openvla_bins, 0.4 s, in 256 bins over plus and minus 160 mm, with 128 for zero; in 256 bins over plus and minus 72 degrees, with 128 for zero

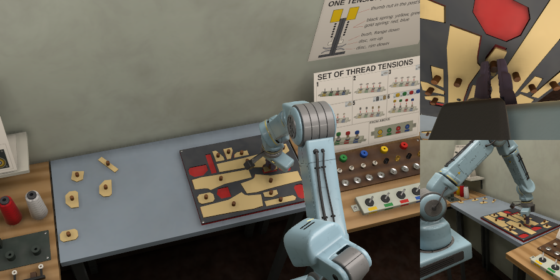R 200 81 1626, 3 55 83, 74 55 -39, 10. Base. Camera 1343, 5 -63 -78

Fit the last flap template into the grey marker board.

128 133 134 128 128 128 1 128 128 128
